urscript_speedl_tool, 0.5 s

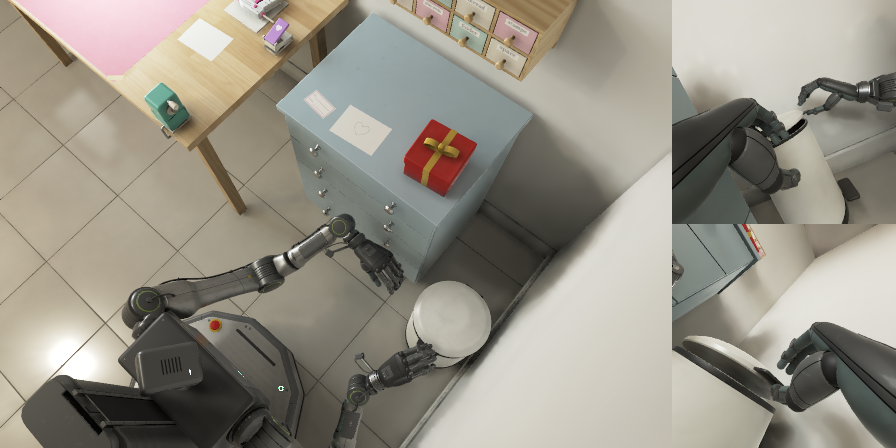R 191 1646 201, 90 24 36, 20 -97 15, 27, tips 18 33 148, 25 78 149, 4 78 149, -14 78 145, -33 80 130. L 71 1676 419, 37 74 -56, -60 65 46, 54, tips 18 -20 148, 25 -92 149, 5 -92 149, -15 -92 145, -33 -95 130. Camera 2035, -5 93 36, 100 5 0

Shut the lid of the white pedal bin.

speedl(in_tool([0.001, -0.041, 0.009, 0.05, 0.10, 0.05]), a=5) # right
rq_move(198) # right
set_thumb([-0.003, 0.000, -0.001]) # right
set_index([0.000, 0.000, 0.000]) # right
set_middle([0.000, 0.000, 0.000]) # right
set_ring([0.000, 0.000, 0.000]) # right
set_little([0.000, 0.000, 0.000]) # right
speedl(in_tool([0.003, 0.005, -0.002, -0.01, 0.00, 0.00]), a=5) # left
rq_move(106) # left
set_thumb([0.000, 0.008, 0.000]) # left
set_index([0.000, -0.006, 0.000]) # left
set_middle([0.000, -0.007, 0.000]) # left
set_ring([0.000, -0.006, 0.000]) # left
set_little([-0.001, -0.006, 0.000]) # left
